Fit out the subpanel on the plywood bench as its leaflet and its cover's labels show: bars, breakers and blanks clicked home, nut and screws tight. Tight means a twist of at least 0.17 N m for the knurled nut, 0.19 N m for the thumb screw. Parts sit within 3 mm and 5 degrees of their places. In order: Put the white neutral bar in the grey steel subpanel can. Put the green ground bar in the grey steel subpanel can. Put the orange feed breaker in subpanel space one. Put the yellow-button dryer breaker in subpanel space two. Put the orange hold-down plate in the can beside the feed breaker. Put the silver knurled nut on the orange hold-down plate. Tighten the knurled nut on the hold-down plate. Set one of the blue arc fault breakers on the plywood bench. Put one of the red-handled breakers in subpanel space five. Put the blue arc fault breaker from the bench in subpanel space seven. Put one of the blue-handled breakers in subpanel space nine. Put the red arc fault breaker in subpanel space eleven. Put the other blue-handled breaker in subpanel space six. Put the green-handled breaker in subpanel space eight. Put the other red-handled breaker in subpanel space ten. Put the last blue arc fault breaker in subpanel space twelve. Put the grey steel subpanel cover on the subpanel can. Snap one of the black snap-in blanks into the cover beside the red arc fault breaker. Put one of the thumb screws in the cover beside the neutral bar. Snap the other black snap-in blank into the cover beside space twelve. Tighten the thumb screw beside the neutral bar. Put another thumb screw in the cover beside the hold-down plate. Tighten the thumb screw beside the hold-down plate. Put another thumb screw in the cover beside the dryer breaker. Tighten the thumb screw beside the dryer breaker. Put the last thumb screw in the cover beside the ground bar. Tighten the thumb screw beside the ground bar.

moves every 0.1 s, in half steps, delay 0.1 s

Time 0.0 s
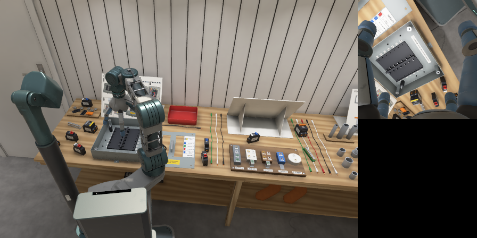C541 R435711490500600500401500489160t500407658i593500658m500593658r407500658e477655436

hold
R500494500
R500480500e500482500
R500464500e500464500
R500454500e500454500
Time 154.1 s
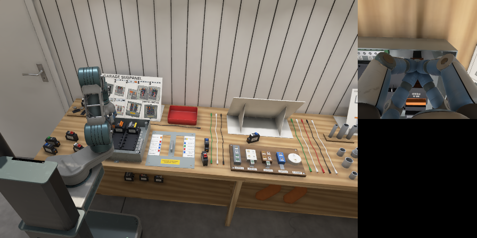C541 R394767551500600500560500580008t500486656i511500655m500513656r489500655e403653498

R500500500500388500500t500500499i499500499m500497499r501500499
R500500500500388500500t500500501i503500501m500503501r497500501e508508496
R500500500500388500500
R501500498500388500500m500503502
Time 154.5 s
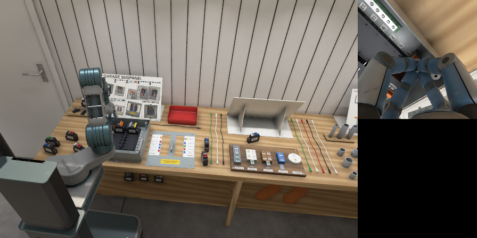C541 R394767551500600500481500598012t500484657i514500657m500515657r486500656e404655497

R499500502500388500500m500501501
R499500502500386500500
R500500500500388500500
R500500500500388500500
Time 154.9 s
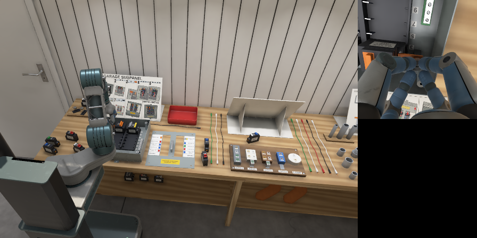C541 R394767551500600500414500552013t500484658i516500657m500516658r484500657e405655497

R498500499500388500500
R498500499500388500500
R501500498501388498500
R501500498501388498500e503506492
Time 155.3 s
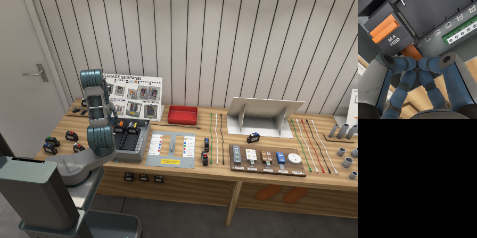C541 R394767551500600500404500471013t500484658i516500657m500516658r484500657e405656497

R500500500500392500500
R500508500500430500500
R500514500500478500500
R500512500500538500500
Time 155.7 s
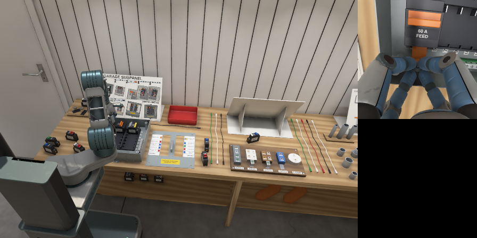C541 R394769551500600500431500428013t500484658i516500657m500516658r484500657e406657497

R500506500500586500500
R500506500500608500500
R500506500500614500500
R500506500500616500500
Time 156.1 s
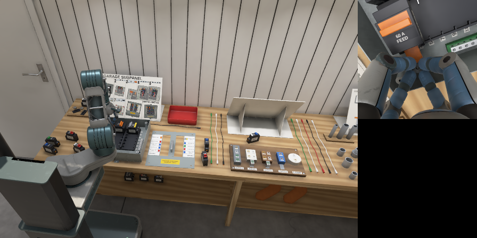C541 R394769551500600500400500490014t500484658i516500657m500517658r484500657e405656498

R499506502500614500500e499500502
R499506502500614500500t500500499r500500501
R500504500499614502500
R499506502499616502500i500500501m500499499
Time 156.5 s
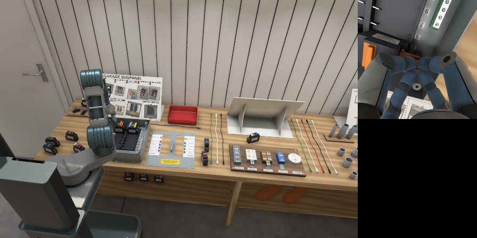C541 R394769551500600500426500567014t500483657i516500657m500517658r483500658e405656498

R499506502500616500500
R500504500500614500500
R500504500500614500500m500499500
R500504500500614500500t500501500r501500499e500502503
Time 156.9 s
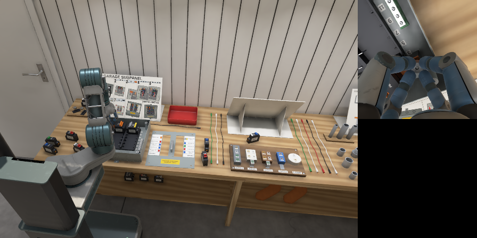C541 R394769551500600500500500600014t500483657i517500658m500517657r483500658e404655499

R500504500500616500500t500502500
R500504500500616500500r502500499
R499504502500614500500i498500499
R499504502500614500500
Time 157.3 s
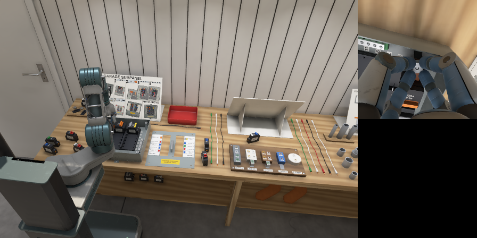C541 R394769551500600500574500567014t500483658i517500658m500517658r483500658e403654499

R499504502500614500500m500498500
R499504502500614500500i498500499r503500499
R499504502500616500500
R499504502500616500500m500498499
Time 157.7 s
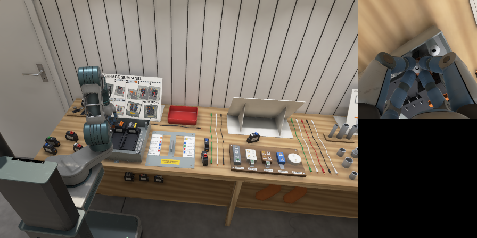C541 R394769550500600500600500490014t500483658i517500658m500517658r483500658e402653500

R499504502500614500500t500502499i498500498e497500500
R499504502500614500500i497500498
R499504502500610500500r504500498
R499504502501574498500
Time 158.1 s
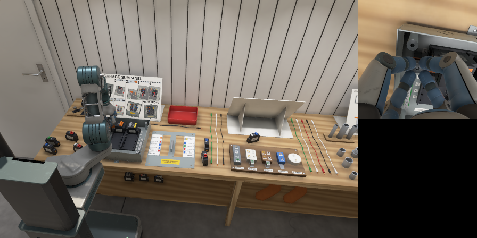C541 R394769550500600500561500421014t500484657i517500657m500517658r483500658e401653501

R499504502501530498500
hold
Rm500497499
R500502500t500499500i499500499m500499499r501500499
R500496500t500498500i500500499m500500498
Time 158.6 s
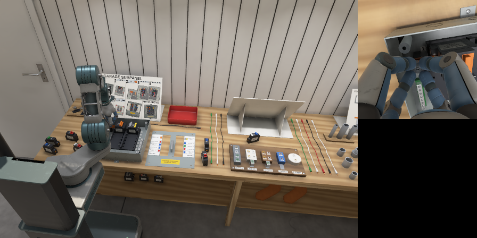C541 R394769550500600500550500414014t500484657i517500657m500517658r483500657e400652501

R499490502500496500500t500501500i497500499m500497498r503500498
R499490502500460500500t500501500i499500500r502500499
R500494500500416500500t500505498i493500497m500492497r507500497
R503498500500392500500t500500501i501500501m500501501r499500501
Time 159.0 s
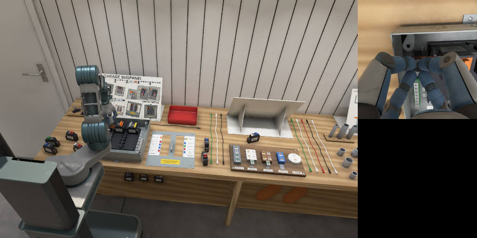C541 R393767551500600500574500433010t500485657i515500656m500514656r486500656e401652499

R502500501500388500500t500499501
R500500500499388502500t500498501m500504502
R498500499499388502500
R500500500500388500500
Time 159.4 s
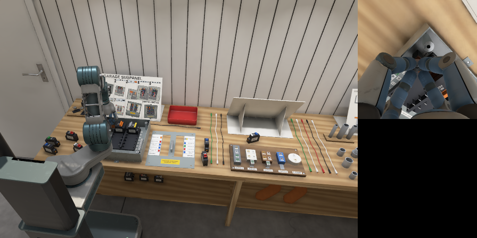C541 R394767551500600500600500509013t500484658i516500657m500516657r485500657e402653499

R500500500500388500500
R500500500500388500500e511508496
R500500500502388501500
R501500498500388500500
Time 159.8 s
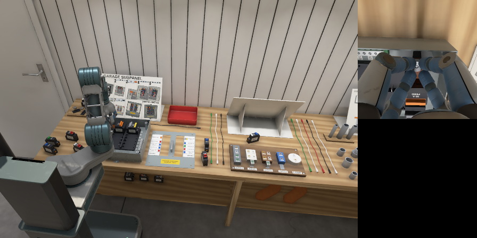C541 R394767550500600500560500580013t500484658i516500657m500516657r484500657e404654498

R499500502500388500500
R499500502500388500500
R501500498500388500500
R501500498500388500500
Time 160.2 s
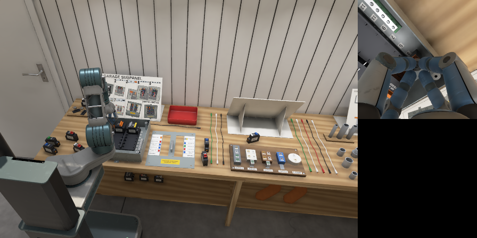C541 R394767551500600500481500598013t500484658i516500657m500516657r484500657e404655498

R500500500500388500500
R500500500500388500500
R500500500500388500500
R500500500500388500500
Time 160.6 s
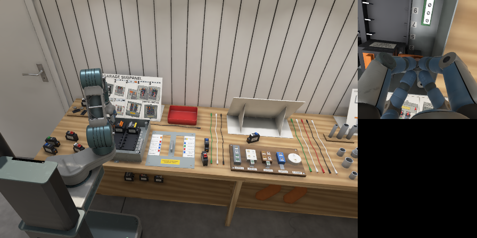C541 R394767550500600500415500552013t500484658i516500657m500516657r484500657e405655497

R500500500500388500500e505510497
R499500502500386500500
R500502500500392500500
R500508500501430498500
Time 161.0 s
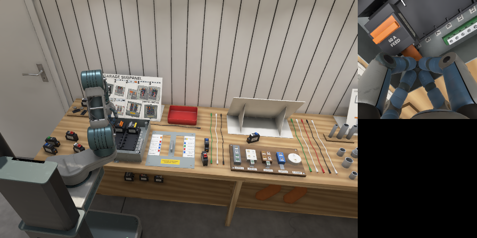C541 R394768551500600500404500472013t500484658i516500657m500516657r484500657e406656497

R500514500501478498500
R501512498500538500500
R500506500500586500500
R500506500500608500500
